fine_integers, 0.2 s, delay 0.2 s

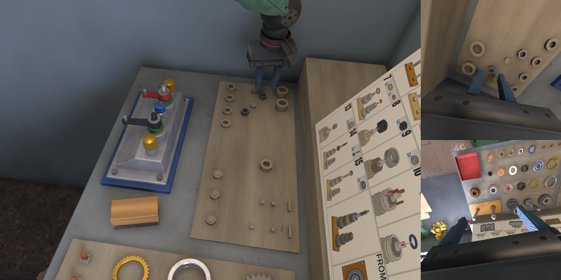R 633 -105 400, 0 0 -100, 0 100 0, 110. L 827 793 49, 0 1 -100, -98 -18 0, 31. Base. Camera 710 112 601, -2 65 -76, 100 6 2
63312,-10472,39999,-11,-31396,46,11000,82651,79276,4938,-24147,20059,79,3101,0,0,0

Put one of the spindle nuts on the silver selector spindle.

63360,-10593,39965,-12,-31403,43,11000,82551,79145,4595,-24142,20053,92,3074,0,2,0
